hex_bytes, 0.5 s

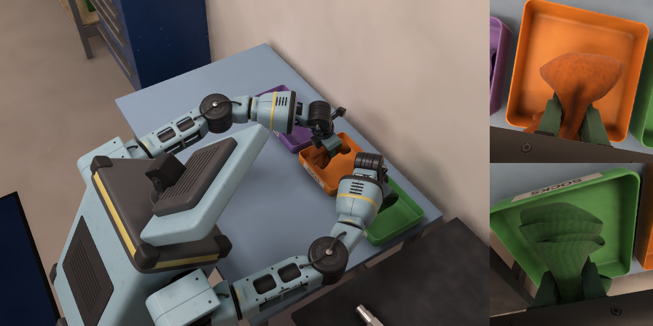R 365 1242 914, 27 95 16, -48 -1 88, 22. L 248 1246 1116, 27 95 16, 48 2 -88, 21. Base. Camera 2167, -2 76 65, 100 3 0

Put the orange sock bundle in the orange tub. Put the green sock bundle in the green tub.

7458008848047CA7D8D108AE80387D7F28307A2D49800800800
